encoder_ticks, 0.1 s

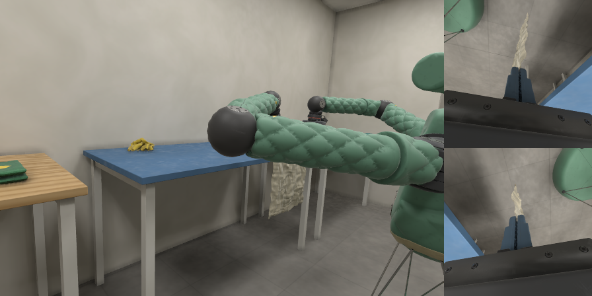R joints 118 50 -101 123 113 -84 -19, 608 -149 896, 0 10 -99, -100 -1 0, 2. L joints 103 58 -84 124 -68 81 -22, 605 171 897, 0 -34 -94, 100 0 0, 2. Torso joints 379. Base. Camera -13 1100 1040, 71 -69 -14, -69 -72 4
3395,2615,897,3447,3329,1097,1828,2,3216,2710,1093,3463,1277,2972,1799,2,379,0,0,2048

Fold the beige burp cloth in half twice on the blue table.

3392,2616,895,3450,3325,1099,1830,0,3216,2711,1089,3465,1273,2968,1799,0,402,0,0,2048
